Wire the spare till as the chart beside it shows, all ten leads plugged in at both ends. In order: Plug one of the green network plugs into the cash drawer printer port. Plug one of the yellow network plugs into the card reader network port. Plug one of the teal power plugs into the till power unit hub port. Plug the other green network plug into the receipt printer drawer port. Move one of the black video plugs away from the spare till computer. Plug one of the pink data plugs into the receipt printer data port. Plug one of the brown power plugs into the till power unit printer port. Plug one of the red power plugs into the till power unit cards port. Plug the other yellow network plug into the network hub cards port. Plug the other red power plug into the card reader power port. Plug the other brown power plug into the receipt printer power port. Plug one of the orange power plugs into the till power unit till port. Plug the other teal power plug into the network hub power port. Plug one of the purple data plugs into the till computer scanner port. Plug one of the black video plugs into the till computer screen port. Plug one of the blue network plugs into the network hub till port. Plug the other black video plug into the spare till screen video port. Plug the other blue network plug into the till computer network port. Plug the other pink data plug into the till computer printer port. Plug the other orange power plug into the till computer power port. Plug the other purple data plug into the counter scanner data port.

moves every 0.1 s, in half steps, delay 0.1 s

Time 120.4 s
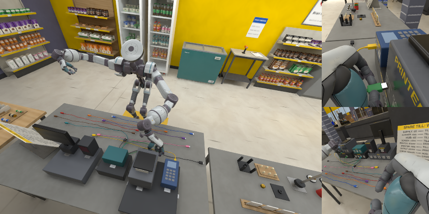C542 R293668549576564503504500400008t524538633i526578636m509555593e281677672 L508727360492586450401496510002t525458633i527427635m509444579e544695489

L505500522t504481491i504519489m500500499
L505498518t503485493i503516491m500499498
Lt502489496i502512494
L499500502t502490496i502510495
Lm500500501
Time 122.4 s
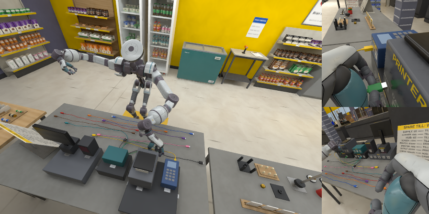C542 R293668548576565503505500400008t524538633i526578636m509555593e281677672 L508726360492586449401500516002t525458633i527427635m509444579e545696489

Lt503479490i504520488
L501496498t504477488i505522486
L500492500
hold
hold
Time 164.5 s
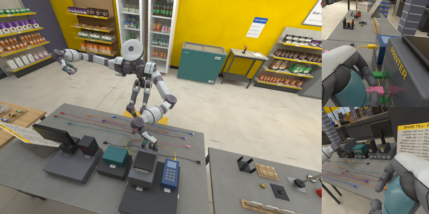C542 R293668549576564503505500400008t524538633i526578636m509555593e281676672 L497723362498577436400502506003t524459634i527428636m509444579e540698488

hold
hold
hold
L499506493
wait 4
L499506493
hold
hold
hold
L501506503
L502506510
L503506517
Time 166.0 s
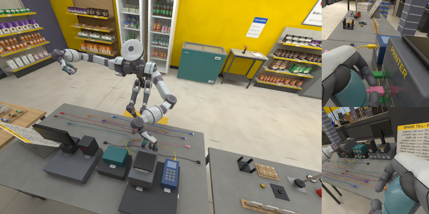C542 R293668548576564503504500400008t524538633i526578636m509555593e281676672 L497724362498577436400503506003t524459634i527428636m509444579e540699488

L504502520
L504500515
L501500507
hold
hold
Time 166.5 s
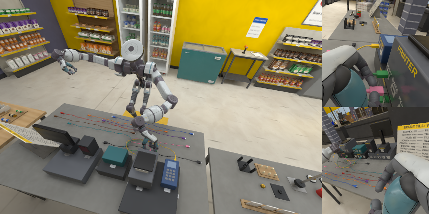C542 R293668548576564503504500400008t524538633i526578636m509555593e281676672 L498724365497577436400502507003t524459634i527428636m509444579e544699489

hold
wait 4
L499496493t505474485
L497494488e492490494
L497494483498500499500
L496496485
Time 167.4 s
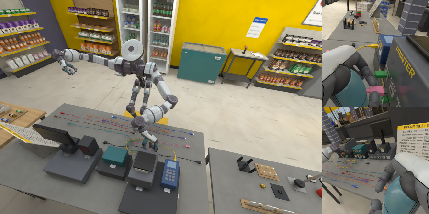C542 R293668548576565503505500400008t524538633i526578636m509555593e281676672 L498724364497577436400502507003t524459634i527428636m509444579e543699489

L497498488
L498500490
L499500493
L499500493500500500500
hold
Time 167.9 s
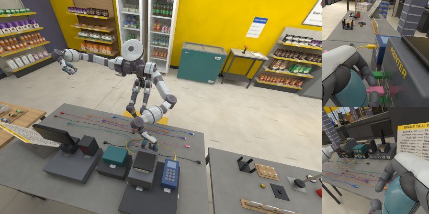C542 R293668549576565503505500400008t524538633i526578636m509555593e281676672 L497723362498577436400503506003t524459634i527428636m509444579e540698488

hold
hold
hold
L498502495
hold
hold
hold
L499504493
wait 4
L501504503
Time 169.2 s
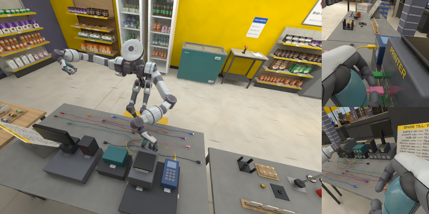C542 R293668549576564503505500400008t524538633i526578636m509555593e281676672 L497723362499577436400503506003t524459634i527428636m509444579e540698488

L501504512
L505504518
L506500520
L505498513
L499500506
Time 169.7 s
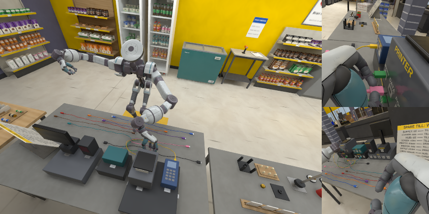C542 R293668548576564503504500400008t524538633i526578636m509555593e281676672 L498724364498577436400503506003t524460634i527428636m509444579e543699489

hold
hold
hold
hold
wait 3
L501498494501502498500
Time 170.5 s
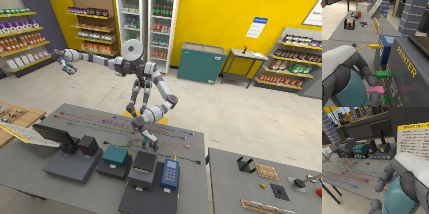C542 R293668548576564503504500400008t524538633i526578636m509555593e281676672 L498724365498577436400503506003t524460634i527428636m509444579e543699489

L499498488499504497500
L499498484499504497500
L496500485e492492494
L496500485
L496500489
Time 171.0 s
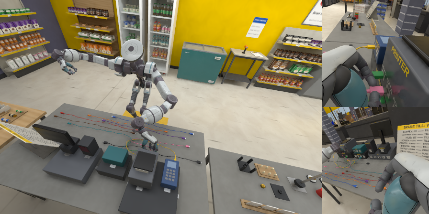C542 R293668548576565503505500400008t524538633i526578636m509555593e281676672 L497724362498577436400504509003t524460634i527428636m509444579e542699489

L500502491
L501502494
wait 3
L501504494
hold
hold
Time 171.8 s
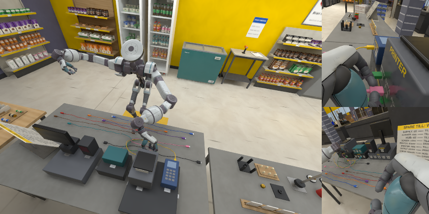C542 R293668549576564503505500400008t524538633i526578636m509555593e281676672 L497724362498577436400505508003t524459634i527428636m509444579e541698488

hold
L499504493
L499506493
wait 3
L502506501
L504504511
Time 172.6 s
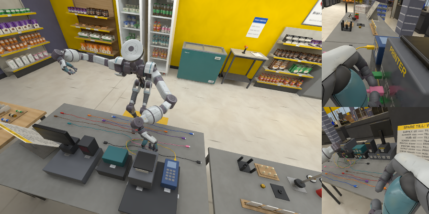C542 R293668549576564503505500400008t524538633i526578636m509555593e281676672 L497724362498576436400505508003t524459634i527428636m509444579e541698488

L505504518
L506502520
hold
L502498505
hold
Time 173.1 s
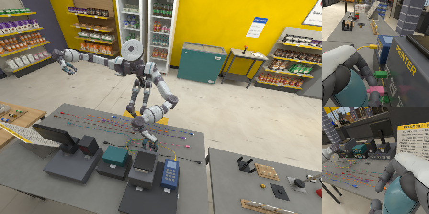C542 R293668548576564503504500400008t524538633i526578636m509555593e281676672 L498724365498576436400504509003t525459634i527428636m509444579e544699490

hold
hold
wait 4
L499502493502502501500
L500502487503502499500
L499500484
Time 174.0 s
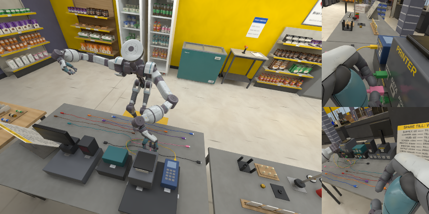C542 R293668548576564503505500400008t524538633i526578636m509555593e281676672 L498724365497577436400504509003t525460634i527428636m509444579e544699490

L498500486
L497498488
L496500489
L498502490500502500500
hold
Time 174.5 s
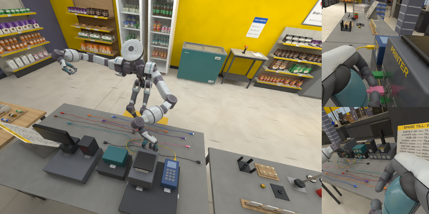C542 R293668549576565503505500400008t524538633i526578636m509555593e281676672 L498724362498577437401505509003t525460634i527428636m509444579e541699488

hold
L502506492
L500508491e499492497
Le499492497
hold
hold
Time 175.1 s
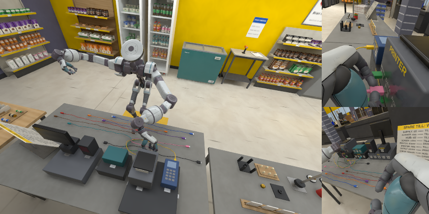C542 R293668549576564503505500400008t524538633i526578636m509555593e281676672 L497724362498577436401505509003t525460634i527428636m509444579e541698488

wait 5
L502510501
L504510511
L505508518
L507504519
L503498512
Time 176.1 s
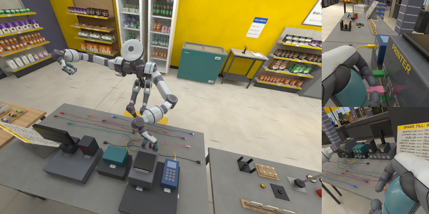C542 R293668548576564503504500400008t524538633i526578636m509555593e281676672 L498725363498577437401505510003t525460634i527428636m509444579e543698489

hold
L499500502
hold
hold
hold
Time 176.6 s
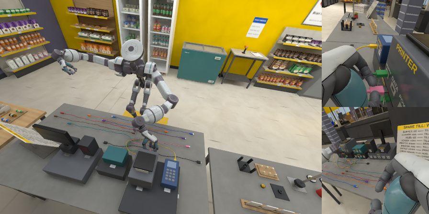C542 R293668548576564503504500400008t524538633i526578636m509555593e281676672 L498725365497577437401505510002t525459634i527428636m509444579e545699490

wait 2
L502500492
L503500484501502498500
L500502480
L499502484
L497502488
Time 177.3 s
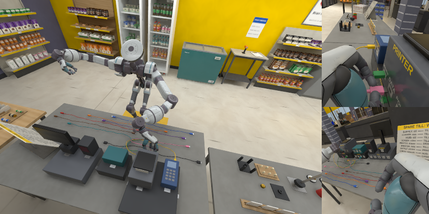C542 R293668548576565503505500400008t524538633i526578636m509555593e281676672 L498725363497578437401505511003t525459634i527428636m509444579e543698489

L498502486
L498504486
Lt502474485
hold
hold
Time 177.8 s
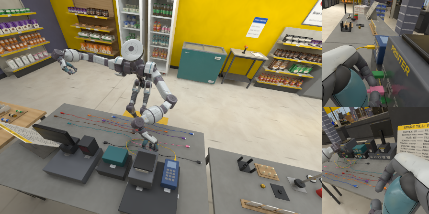C542 R293668549576564503505500400008t524538633i526578636m509555593e281676672 L498724362499577437401506509003t525459634i527428636m509444579e541699488

hold
L500504496
L503504503
L506504511
L505502518
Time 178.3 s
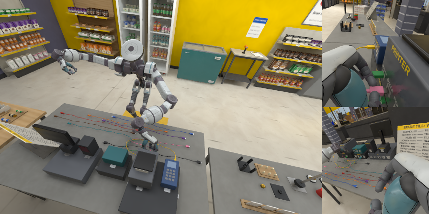C542 R293668549576564503504500400008t524538633i526578636m509555593e281676672 L498725363498577437401506509003t524459634i527428636m509444579e542699489

hold
L502500505e509494504
hold
hold
hold
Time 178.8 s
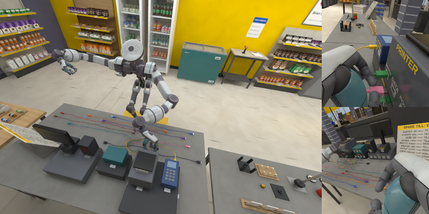C542 R293668548576564503504500400008t524538633i526578636m509555593e281676672 L499725365497578437401506511003t524459634i527428636m509444579e545698490

hold
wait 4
L496496500500496500500
L495492497499492502500
L493492492499492502500
L494496489
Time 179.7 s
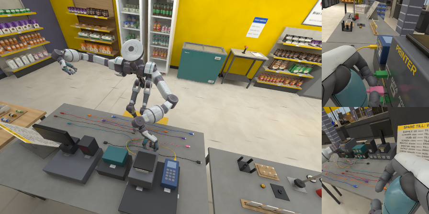C542 R293668548576565503504500400008t524538633i526578636m509555593e281676672 L498724365499577437400505508003t524459634i527428636m509444579e543698489

L495498487500498500500
L497498488
L500500491
L497500492
hold
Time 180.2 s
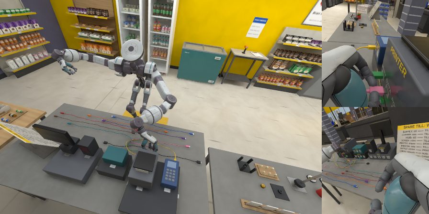C542 R293668548576565503505500400008t524538633i526578636m509555593e281676672 L497724362500577437400504506003t524459634i527428636m509444579e540698487

hold
hold
L498502495
L497502492
L496502489
L495502487
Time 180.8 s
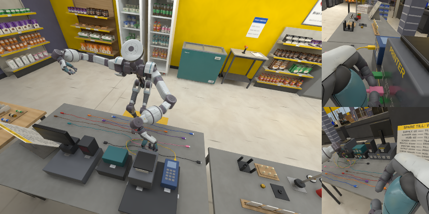C542 R293668549576564503505500400008t524538633i526578636m509555593e281676672 L497723362500577437400505506002t523459634i527428636m509444579e539698487

L496504485
L494504484
L495506482t506475486
L495506482
L495508482
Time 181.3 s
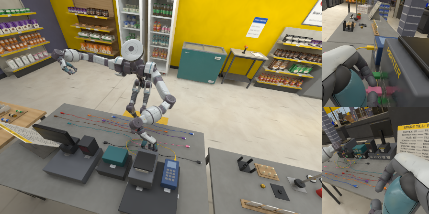C542 R293668549576565503505500400008t524538633i526578636m509555593e281676672 L497723360500577437400505505002t520458633i527428637m509444579e538698486

L495508482
L495508482
hold
L498506495
L499506497
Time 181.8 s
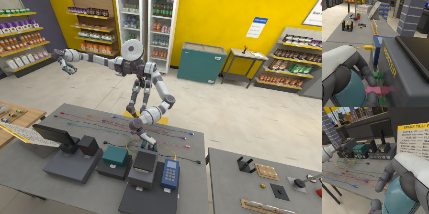C542 R293668549576565503505500400008t524538633i526578636m509555593e281676672 L496723359500577436400505506002t519458633i527428637m509444579e536698486

L501506503
L502504505e510494502
L502504505
hold
hold
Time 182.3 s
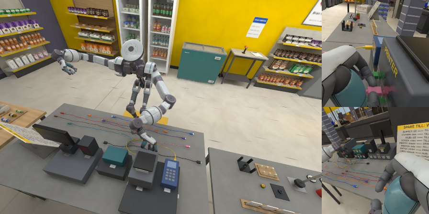C542 R293668548576564503504500400008t524538633i526578636m509555593e281677672 L496723359500577436400505506002t521459633i527428637m509444579e538697486

L501502503
hold
hold
hold
hold
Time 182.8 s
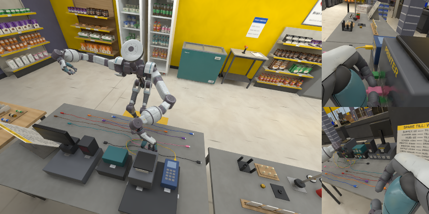C542 R293668548576564503504500400008t524538633i526578636m509555593e281677672 L496723359500577436400505506002t521459634i527428637m509444579e538697486

L501502503t504482491i504518490
L499502502t501494498i501506498
Lt500501500i500499500
L499502502
Lt500501500i500499500
L499500502t500501500i500499500
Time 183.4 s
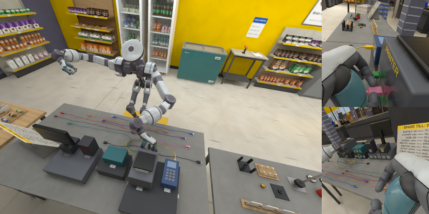C542 R293668548576564503505500400008t524538633i526578636m509555593e281677672 L496723360500577437400505506004t521461634i527427637m509444579e538697486

L501488503t500503499i499497499
L501474507t501507499i499491498m500501505
L503458523t502504499i499493498m500502509
L503452546t502501500i499496499m500502509
L513452572t502498500i500501500m500500507e556486526
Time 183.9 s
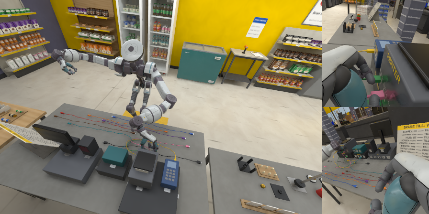C542 R293668548576564503505500400008t524538633i526578636m509555593e281677672 L497718363500577437400505506013t523466633i526419635m509446585e539696487

L524458592502502501500t501498500m500499505e576486540
L533460605501510503500m500499504e596488555
L537462607501518503500e607488569
L542464601501528503500e616486584
L542468590502538505500e617480596
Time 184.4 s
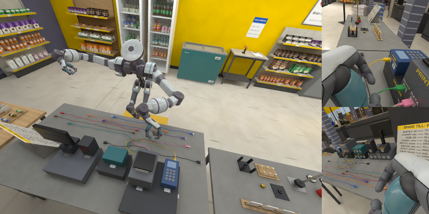C542 R293668548576564503504500400008t524538633i526578636m509555593e281676672 L503707387494577436401504514010t524464633i526420635m509446592e560693498

L541470583502542505500e612474602
L540470580499542506500
L538470581499542506500
L538470579502542505500
L538468579502544505500
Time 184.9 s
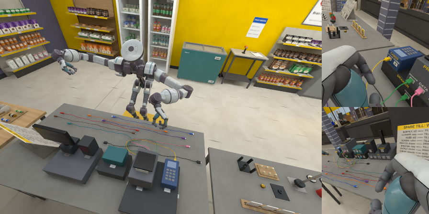C542 R293668548576564503504500400008t524538633i526578636m509555593e281677672 L512699408470576442412501547010t524464633i526420635m509445593e586687523

L538470579499544506500
L538470579499542506500
L538470579499542506500
L537470577499544506500
L539468577499544506500
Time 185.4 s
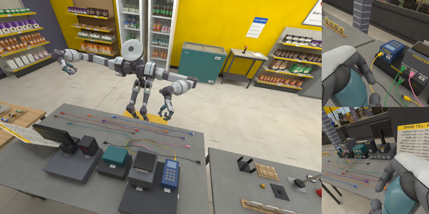C542 R293668548576564503504500400008t524538633i526578636m509555593e281677672 L520692428449574456434499575010t524464633i526420635m509445593e604676554

L537468577501544507500e525456622
L537470577501542507500
L538468575498542508500
L538472575499542506500
L538468575499542506500
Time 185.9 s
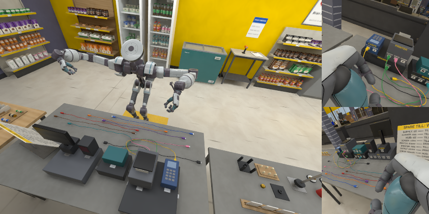C542 R293668548576564503504500400008t524538633i526578636m509555593e281676672 L529685448433571477465497594010t524464633i526420635m509445593e610665584

L536468574499542506500e500504562
L537468572499542506500e501516551
L535470573499544506500e500522538
L535470573499544506500e500520529
L534470575501544507500e501524518
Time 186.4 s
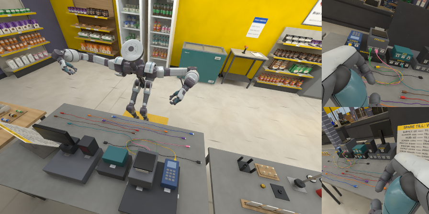C542 R293668548576564503504500400008t524538633i526578636m509555593e281677672 L538676470427568504504498600010t524464633i526420635m509445593e610666601

L534468575501544507500
L533468572499542506500
L531472567500540504500
L527476561500536504500
L522480548503530503500
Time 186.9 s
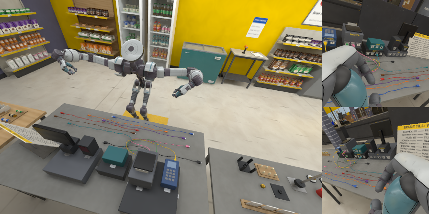C542 R293668548576564503504500400008t524538633i526578636m509555593e281676672 L545670487429566526534500594010t524464633i526420635m509445593e610670604

L517486534503522503500
L510492518
L504498506500506500500
hold
hold
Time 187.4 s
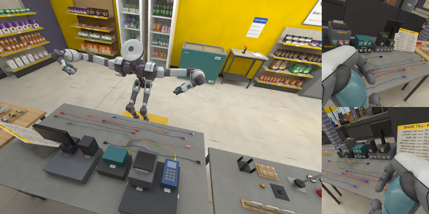C542 R293668548576564503504500400008t524538633i526578636m509555593e281676672 L548667494432565534546501589010t524464633i526420635m509445593e610670604

hold
hold
B500503500
B500506500
B499509500
B499511500
